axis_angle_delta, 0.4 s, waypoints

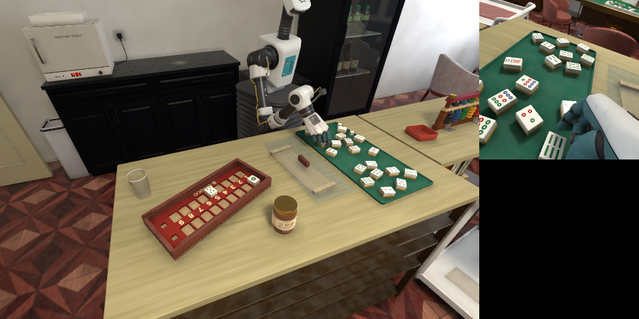R 531 -228 37, 8 37 -93, 95 -31 -4, 30, tips 15 16 124, 15 78 125, 6 43 74, -10 40 66, -22 39 60. Base. Camera 1004 -1081 611, -63 50 -60, 64 77 -3

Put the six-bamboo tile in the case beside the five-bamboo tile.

position: 0.0 0.0 -0.8; rotation: 0.05 -0.26 0.96 0.1; gripper: 3.0; thumb: 0.0 0.0 0.0; index: 0.0 0.0 0.0; middle: 0.0 0.0 0.0; ring: 0.0 0.0 -0.1; little: 0.0 0.0 0.0
base: 0.0 0.0 0.0
